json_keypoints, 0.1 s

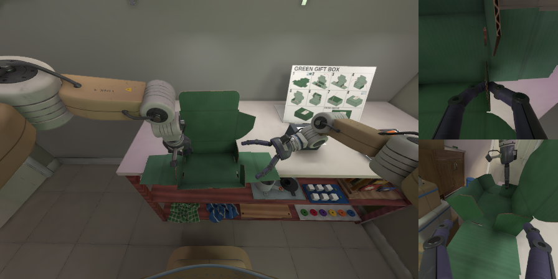R 445 -167 867, -14 91 -38, 96 22 16, 126, tips 0 -75 146, 0 74 147. L 475 110 862, 35 1 -94, -3 100 0, 0, tips 0 6 145, 0 -8 146. Base. Head 0 45. Camera 109 -1 1313, 70 0 -71, 0 -100 0
{"right": {"points": [461.9, -277.1, 912.4, 374.5, -183.2, 855.2, 515.0, -151.4, 879.1], "thumb": [0.0, -74.7, 145.7], "index": [0.0, 73.7, 146.6]}, "left": {"points": [433.0, 109.0, 974.4, 474.5, 120.2, 861.9, 475.0, 100.2, 861.9], "thumb": [0.0, 5.9, 145.3], "index": [0.0, -7.9, 145.8]}, "base": [0.0, 0.0, 0.000], "head": [0.001, 0.787]}

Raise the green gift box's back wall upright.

{"right": {"points": [452.6, -275.9, 879.9, 371.1, -169.5, 837.6, 516.0, -154.5, 848.5], "thumb": [0.0, -73.9, 146.0], "index": [0.0, 74.0, 146.5]}, "left": {"points": [433.2, 109.3, 971.7, 474.1, 120.7, 858.9, 474.6, 100.3, 858.9], "thumb": [0.0, -6.2, 139.4], "index": [0.0, 9.9, 137.0]}}
